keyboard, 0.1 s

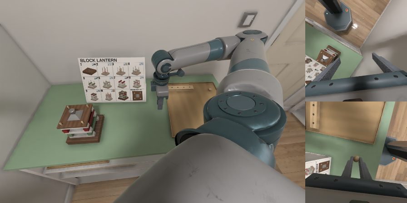R 38 528 411, 0 100 0, 9 0 -100, 22. L -566 243 67, 0 100 0, -70 0 -72, 128. Base. Head -46 50. Camera 1484, 0 77 64, 100 0 0

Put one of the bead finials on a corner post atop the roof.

R> a22 r5 s7 x22
